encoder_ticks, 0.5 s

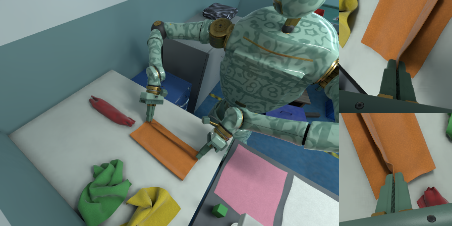R joints 74 76 -75 118 70 -44 -21, 566 -306 811, 62 31 -72, 78 -21 58, 2. L joints 112 11 -118 107 59 -73 58, 574 -28 810, 67 -21 -71, -74 -23 -63, 2. Torso joints 191. Base. Camera 854 4 1405, -50 -34 -79, -61 79 4
2892,2914,1194,3386,2849,1547,1808,2,3326,2169,710,3263,2715,1212,2713,2,191,0,0,2048

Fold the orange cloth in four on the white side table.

2879,2920,1193,3399,2813,1550,1836,3,3317,2169,706,3270,2701,1200,2729,3,191,0,0,2048
